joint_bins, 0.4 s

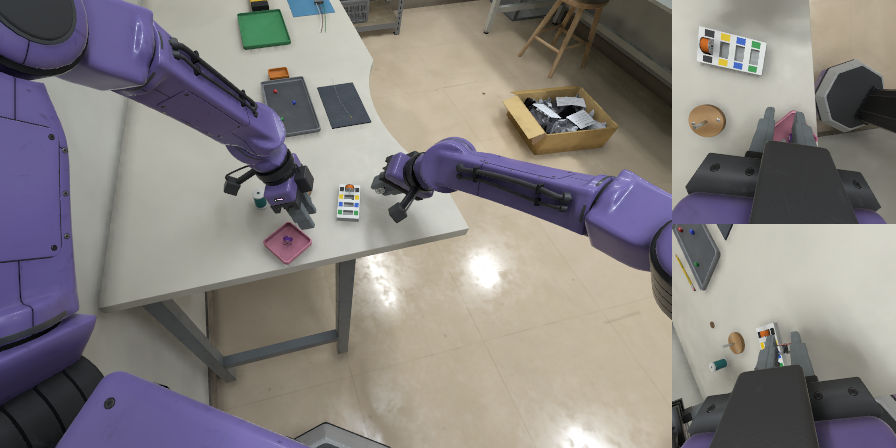R joints 98 3 55 64 -52 -29 52, 636 97 59, 33 53 -78, 14 -85 -51, 20. L joints 137 16 4 105 19 -36 -81, 502 216 67, 6 -33 -94, -96 -28 3, 26. Torso joints 724. Camera 119 24 630, 55 19 -81, 33 -95 0

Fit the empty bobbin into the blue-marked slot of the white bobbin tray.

86 158 182 136 156 131 76 1 109 164 152 110 140 118 111 71 128
